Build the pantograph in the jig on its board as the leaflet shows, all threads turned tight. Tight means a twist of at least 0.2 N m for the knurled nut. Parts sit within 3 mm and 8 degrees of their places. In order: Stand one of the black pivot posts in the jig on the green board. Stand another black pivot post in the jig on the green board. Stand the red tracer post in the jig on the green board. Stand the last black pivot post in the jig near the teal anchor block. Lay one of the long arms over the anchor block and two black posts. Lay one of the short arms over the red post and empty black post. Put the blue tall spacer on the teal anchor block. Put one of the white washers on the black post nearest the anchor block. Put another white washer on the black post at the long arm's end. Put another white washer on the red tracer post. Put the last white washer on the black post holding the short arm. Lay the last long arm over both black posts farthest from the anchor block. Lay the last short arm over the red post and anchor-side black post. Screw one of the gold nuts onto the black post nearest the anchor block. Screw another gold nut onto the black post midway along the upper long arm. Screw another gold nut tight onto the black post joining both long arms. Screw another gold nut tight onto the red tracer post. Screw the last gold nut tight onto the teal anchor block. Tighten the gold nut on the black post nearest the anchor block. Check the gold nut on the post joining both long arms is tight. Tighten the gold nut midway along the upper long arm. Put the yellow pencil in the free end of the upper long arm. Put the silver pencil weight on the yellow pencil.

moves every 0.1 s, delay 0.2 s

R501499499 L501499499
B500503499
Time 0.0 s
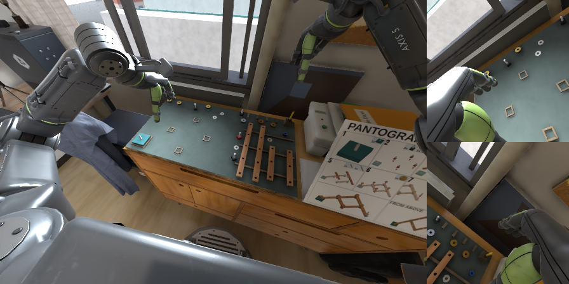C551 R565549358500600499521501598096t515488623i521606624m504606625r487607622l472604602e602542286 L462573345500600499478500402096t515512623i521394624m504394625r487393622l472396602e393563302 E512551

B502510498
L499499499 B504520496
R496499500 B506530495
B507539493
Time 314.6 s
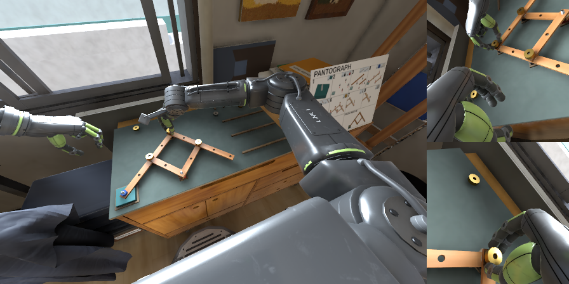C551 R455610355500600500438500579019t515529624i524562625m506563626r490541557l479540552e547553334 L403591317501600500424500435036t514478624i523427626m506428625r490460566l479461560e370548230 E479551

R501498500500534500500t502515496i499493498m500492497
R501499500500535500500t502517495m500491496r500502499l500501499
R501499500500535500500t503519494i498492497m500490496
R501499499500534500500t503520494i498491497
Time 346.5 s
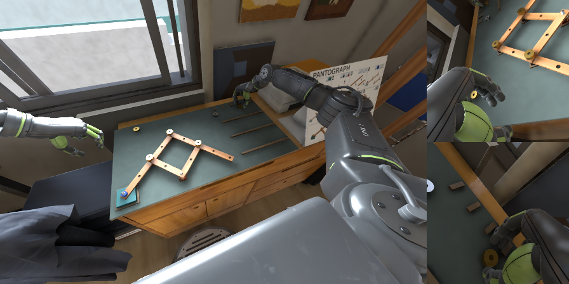C551 R539617408500600500433500574035t515522625i524572625m506572625r490540566l478539559e587560324 L403592317500600500424500435036t514478624i523427626m506428625r490460566l479461560e370549230 E479551

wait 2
Rt500506500i500495500m500495500
hold
Ri500495500m500495500
Rt500505500i500495500m500495500
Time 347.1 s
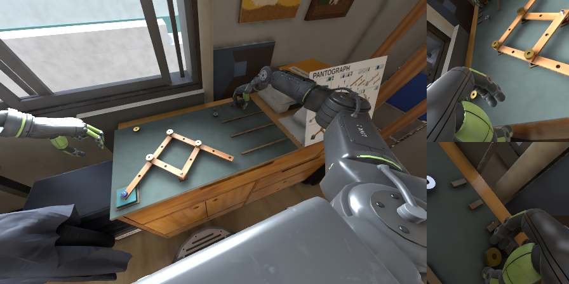C551 R539619408500600500433500574033t515523625i524571625m506571625r490540566l478539559e587561324 L403592317500600500424500435036t514478624i523427626m506428625r490460566l479461560e370549230 E479551

Rt500505500i500495500m500495500
Rt500505500i500495500m500495500
Rt500501500i500499500m500499500
Rt500508498i499497499m500497499r500500499
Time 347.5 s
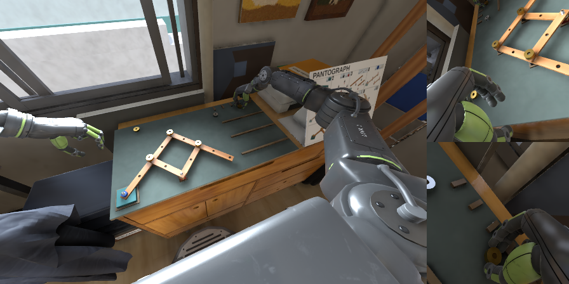C551 R539619408500600500433500574021t515528625i524564626m506565626r490540566l478539559e586561324 L403592317501600500424500435036t514478624i523427626m506428625r490460566l479461560e370549230 E479551

Rt501514496i499494498m499494497r500500497l501501498
Rt502518494i499492497m499492496l501501497
Rr500500497
Rt501517495i499491498m500491497r500500497l501500497
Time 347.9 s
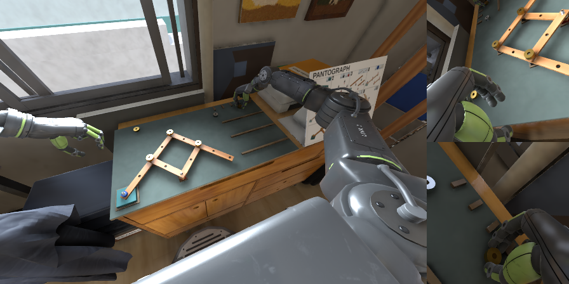C551 R539619408500600500433500574019t515529625i524563626m506565626r490540565l479539559e586561324 L403592317501600500424500435036t514478624i523427626m506428625r490460566l479461560e370549230 E479551

Rr500500497
Rr500500497l500500498
Rr500501497l500500498
R500498498
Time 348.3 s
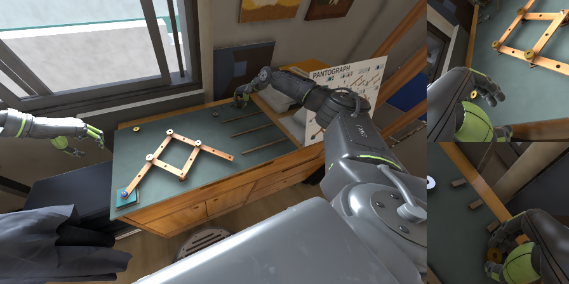C551 R539619408500600500433500574018t515530624i524562626m506564625r490540561l479539555e586561324 L403592317501600500424500435036t514478624i523427626m506428625r490460566l479461560e370549230 E479551

R499492496500499500500r500501497l500501498
R496485492
R487484479500496500500
R480487466500493500500i498492497r500501499l500501499
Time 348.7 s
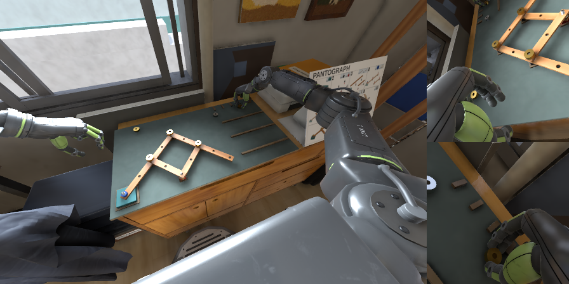C551 R538618408500600500433500574018t515530625i525562626m506564626r490541558l479540553e587561323 L403592317500600500424500435036t514478624i523427626m506428625r490460566l479461560e370549230 E479551

R475489458500492500500
R473489455500492500500e514492492
R472490454500492500500r499501499l500501499
R472490455500492500500
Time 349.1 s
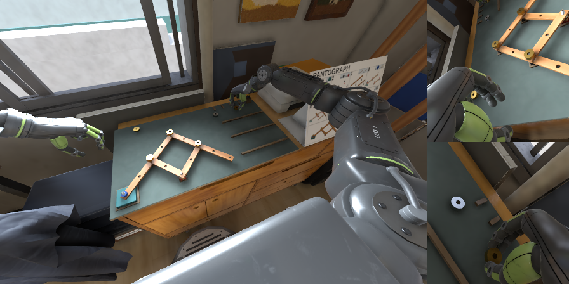C551 R530612395500600500427500568018t515530625i524562626m506564626r490541557l478541552e594558320 L403592317501600500424500435036t514478624i523427626m506428625r490460566l479461560e370549230 E479551

R472490455499491500500
R472490454499491500500
R472491454499491500500
R472491455500491500500
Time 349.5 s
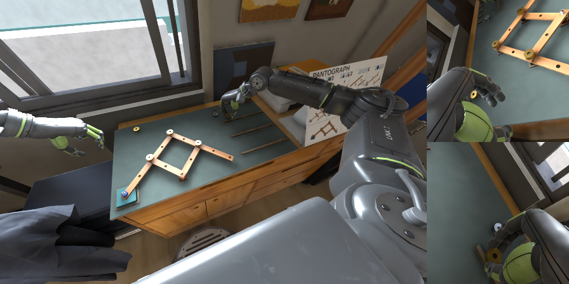C551 R518608376501600500419500558018t515530625i524562625m506564626r490542556l478542551e598556317 L403593317501600500424500435036t514478624i523427626m506428625r490460566l479461560e370549230 E479551

R472492454500491501500e495494504
R473493454499492500500e492496506
R472493454499491500500e489500508
R472494455500491500500e486498510
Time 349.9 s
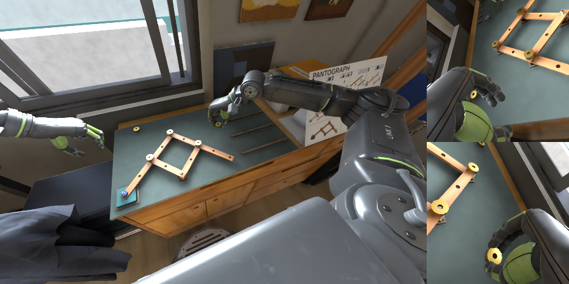C551 R505605356500600500412500547018t515530625i524562625m506564626r489542556l478542551e597555318 L403593317501600500424500435036t514478624i523427626m506428625r490460566l479461560e370549230 E479551

R472496454500491500500
R472497454499491500500
R472497454499492501500
R473498454500492500500
